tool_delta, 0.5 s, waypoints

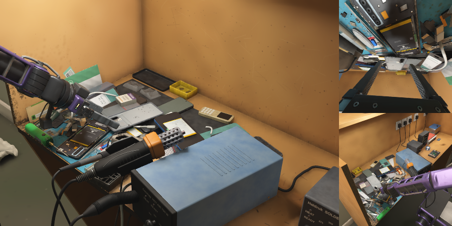R -166 659 1004, 59 68 42, -57 -1 82, 80. Camera 1493, 0 54 84, 100 -1 0

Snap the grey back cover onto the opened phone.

R510501526501500499501
